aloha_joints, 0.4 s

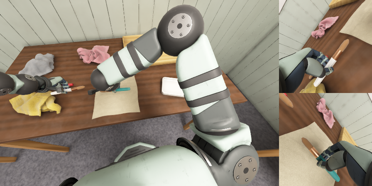R joints 130 -4 60 107 65 4 27, 476 11 55, 0 0 -100, 99 -16 0, 12, tips 12 24 105, 17 48 106, 3 48 105, -11 47 103. L joints 144 42 26 112 31 2 -38, 534 258 72, 0 0 -100, -99 16 0, 12, tips 13 -26 105, 18 -51 105, 3 -50 105, -10 -48 102. Torso joints 603. Base. Head -18 57. Camera 121 -19 523, 52 -17 -84, -30 -95 0
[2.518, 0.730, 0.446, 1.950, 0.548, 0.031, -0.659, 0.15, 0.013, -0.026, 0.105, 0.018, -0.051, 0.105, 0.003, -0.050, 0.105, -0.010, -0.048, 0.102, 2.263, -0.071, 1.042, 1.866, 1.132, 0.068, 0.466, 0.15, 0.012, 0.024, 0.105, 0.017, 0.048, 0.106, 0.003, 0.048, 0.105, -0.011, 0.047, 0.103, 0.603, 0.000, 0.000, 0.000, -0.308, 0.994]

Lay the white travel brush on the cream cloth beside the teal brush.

[2.531, 0.731, 0.447, 1.966, 0.556, 0.033, -0.651, 0.00, 0.013, -0.040, 0.099, 0.018, -0.043, 0.102, 0.003, -0.045, 0.103, -0.010, -0.046, 0.101, 2.218, -0.126, 1.027, 1.813, 1.125, 0.088, 0.477, 0.00, 0.012, 0.040, 0.100, 0.017, 0.036, 0.102, 0.003, 0.045, 0.104, -0.011, 0.044, 0.102, 0.603, 0.000, 0.000, 0.000, -0.308, 0.994]
